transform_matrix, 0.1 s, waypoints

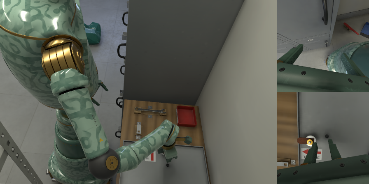R 390 -397 942, 17 -5 -98, 0 -100 6, 32. L 187 192 688, 54 -22 -81, -62 -76 -21, 110. Base. Camera 69 -761 1888, 23 60 -76, 96 -26 9
right matrix: 0.985 -0.001 0.172 0.390 0.008 -0.998 -0.055 -0.397 0.172 0.055 -0.984 0.942; gripper: 0.032
left matrix: 0.573 -0.618 0.539 0.187 -0.615 -0.758 -0.215 0.192 0.542 -0.209 -0.814 0.688; gripper: 0.110
base: 0.000 0.000 0.000

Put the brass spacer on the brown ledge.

right matrix: 0.932 -0.142 0.334 0.385 -0.114 -0.988 -0.103 -0.381 0.345 0.058 -0.937 0.952
left matrix: 0.573 -0.617 0.539 0.187 -0.615 -0.758 -0.215 0.192 0.541 -0.208 -0.815 0.688
base: 0.000 -0.001 0.000
